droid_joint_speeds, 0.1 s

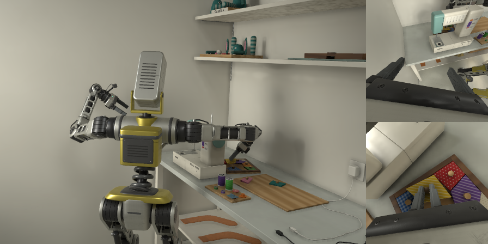R joints 81 61 -90 53 -51 85 -98, 499 -404 61, 5 61 -79, 100 -8 0, 14. L joints 62 44 -12 90 -80 100 -46, 489 238 317, 28 -77 -57, -96 -18 -23, 110. Torso joints 321. Base. Camera -1688 -405 646, 98 13 -17, 14 -99 3

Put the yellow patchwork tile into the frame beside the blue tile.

[-0.01, -0.27, 0.00, -0.33, -0.04, 0.25, -0.33, 1.00, 0.00, 0.00, 0.00, 0.00, 0.00, 0.00, 0.00, 0.00, 0.000, 0.000, 0.000, 0.00]
